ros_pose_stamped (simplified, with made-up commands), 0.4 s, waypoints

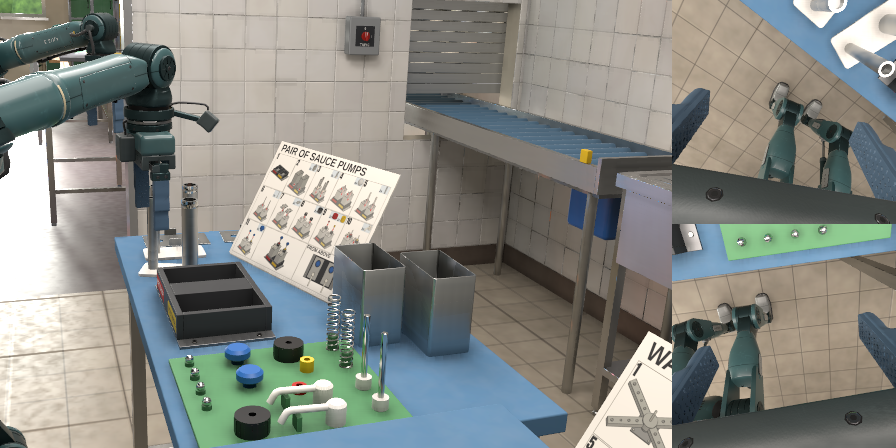R 323 -359 303, 0 2 -100, -4 -100 -2, 110. L 401 325 317, 2 -1 -100, 27 -96 1, 110. Base. Camera 32 -1482 623, 45 85 -28, 89 -46 4
right_pose: {position: {x: 0.3228, y: -0.3591, z: 0.3031}, orientation: {x: -1.000, y: 0.018, z: -0.002, w: 0.008}}
right_gripper: {position: 0.1100}
left_pose: {position: {x: 0.4008, y: 0.3247, z: 0.3169}, orientation: {x: 0.991, y: 0.136, z: 0.007, w: 0.005}}
left_gripper: {position: 0.1100}
base: {forward: 0.0000, left: 0.0000, turn_left: 0.000}

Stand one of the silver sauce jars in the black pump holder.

right_pose: {position: {x: 0.3356, y: -0.3791, z: 0.2903}, orientation: {x: -0.971, y: 0.218, z: 0.001, w: 0.096}}
left_pose: {position: {x: 0.4009, y: 0.3245, z: 0.3169}, orientation: {x: 0.991, y: 0.136, z: 0.007, w: 0.005}}
